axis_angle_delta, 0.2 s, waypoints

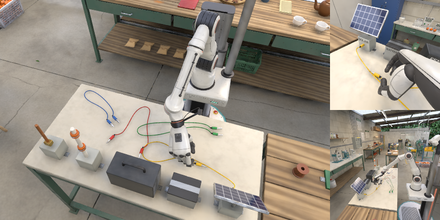R 647 47 907, -4 42 -91, 99 11 0, 12, tips 25 42 154, 24 91 157, 9 61 105, -14 57 94, -30 55 85. Base. Camera 1211 27 1985, -60 -14 -79, -26 96 3

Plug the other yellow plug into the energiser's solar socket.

position: 0.9 1.4 -1.1; rotation: 0.00 0.05 -1.00 0.8; gripper: 1.2; thumb: 0.0 0.0 0.0; index: 0.0 -0.1 0.0; middle: 0.0 0.0 0.0; ring: 0.0 0.0 -0.1; little: 0.0 0.0 0.0
base: 0.0 0.0 0.0
